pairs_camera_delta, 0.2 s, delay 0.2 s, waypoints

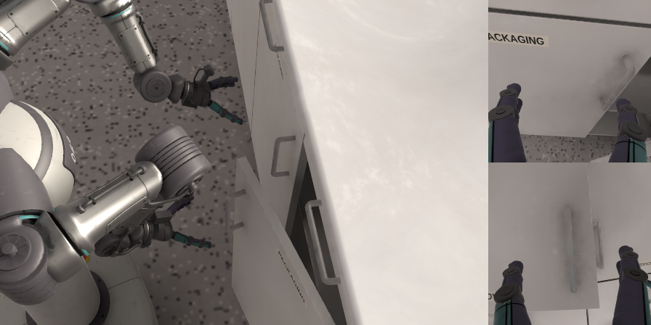R -88 110 1104, 82 -6 57, -39 -78 49, 83, tips 0 -50 96, 8 50 97, -8 49 97. L -18 -122 1180, 88 14 45, 14 83 -54, 83, tips 0 50 96, 8 -49 97, -8 -49 97. Camera 1601, 3 -54 -84

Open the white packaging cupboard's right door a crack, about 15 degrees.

done
